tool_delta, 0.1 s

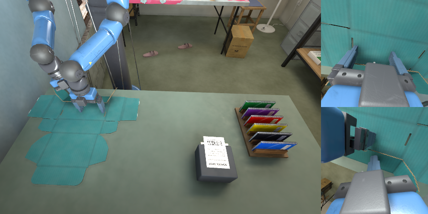R -389 580 499, 29 94 -16, -90 21 -38, 0. L -314 600 440, 0 100 -2, -100 0 4, 94. Base. Camera 1455, 1 80 60, 100 -1 0

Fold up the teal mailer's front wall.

R500507508498498501501 L497498513500499501501
